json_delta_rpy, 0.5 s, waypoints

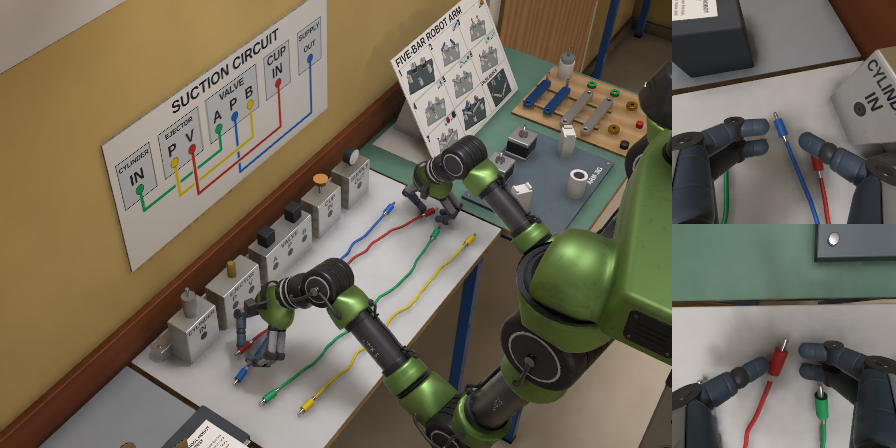R 558 -317 3, 1 -13 -99, -100 -7 0, 28, tips 0 -23 129, 12 22 131, -12 22 130. L 625 267 56, 20 61 -77, 95 -32 -1, 28, tips 0 23 130, 12 -22 130, -12 -22 130. Base. Camera -97 996 1384, 41 -59 -70, -82 -57 0

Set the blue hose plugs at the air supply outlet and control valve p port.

{"right": {"position": {"x": 26.1, "y": 8.4, "z": 38.7}, "rotation": {"roll": -9.1, "pitch": -2.0, "yaw": 6.5}, "thumb": {"thumb_x": 0.0, "thumb_y": 0.2, "thumb_z": -0.1}, "index": {"index_x": 0.0, "index_y": 0.5, "index_z": 0.0}, "middle": {"middle_x": 0.0, "middle_y": 0.3, "middle_z": -0.3}}, "left": {"position": {"x": 0.2, "y": 0.0, "z": -0.1}, "thumb": {"thumb_x": 0.0, "thumb_y": -0.2, "thumb_z": -0.1}, "index": {"index_x": 0.0, "index_y": -0.1, "index_z": -0.1}, "middle": {"middle_x": 0.0, "middle_y": -0.3, "middle_z": 0.1}}, "base": {"forward": 0.1, "left": 0.0, "turn_left": 0.0}}
